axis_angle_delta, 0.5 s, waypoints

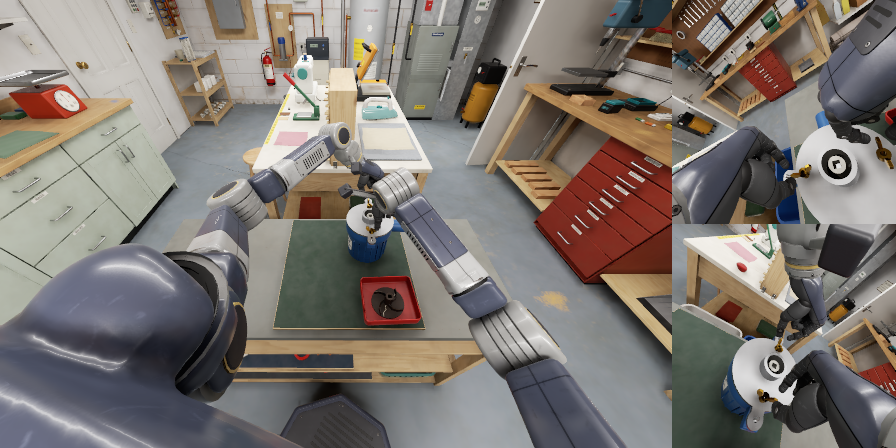R 558 180 213, 0 0 -100, 94 34 0, 5, tips 15 32 124, 16 61 125, 6 43 74, -10 40 66, -22 39 59. L 664 258 212, 0 0 -100, -73 68 0, 5, tips 15 -32 124, 16 -61 125, 6 -43 74, -10 -40 66, -21 -39 59. Base. Head 31 46. Camera 103 44 686, 59 36 -72, 52 -85 0

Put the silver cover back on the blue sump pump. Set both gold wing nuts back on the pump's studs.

right position: -0.2 -0.1 -2.0; rotation: -0.01 0.14 -0.99 0.8; thumb: 0.0 0.0 0.1; index: 0.0 0.0 0.1; middle: 0.0 0.0 0.1; ring: 0.0 0.0 -0.1; little: 0.0 0.0 0.1
left position: 0.0 0.0 -1.9; rotation: -0.06 0.06 -1.00 1.0; gripper: 0.5; thumb: 0.0 0.0 0.1; index: 0.0 0.0 0.1; middle: 0.0 0.0 0.0; ring: 0.0 0.0 0.0; little: 0.0 0.0 0.1
base: 0.0 0.0 0.0
